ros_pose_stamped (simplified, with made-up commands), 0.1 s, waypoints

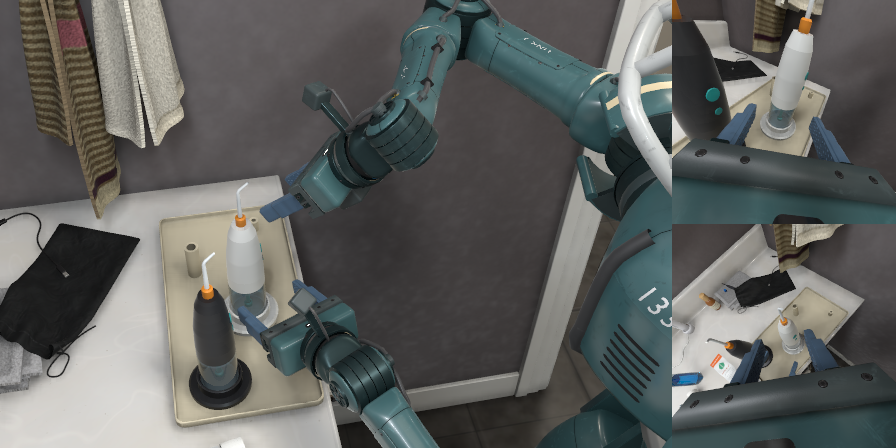R 481 -220 270, 65 -28 -71, -41 -91 -2, 55. L 498 -181 108, 57 -77 -30, -81 -59 -1, 75. Base. Camera 402 564 1012, 1 -70 -71, -100 -3 1
right_pose: {position: {x: 0.4813, y: -0.2196, z: 0.2698}, orientation: {x: 0.904, y: -0.196, z: 0.373, w: 0.072}}
right_gripper: {position: 0.0552}
left_pose: {position: {x: 0.4983, y: -0.1813, z: 0.1084}, orientation: {x: 0.716, y: -0.367, z: 0.531, w: 0.265}}
left_gripper: {position: 0.0748}
base: {forward: 0.0000, left: 0.0000, turn_left: 0.000}

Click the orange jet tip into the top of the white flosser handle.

finished: true
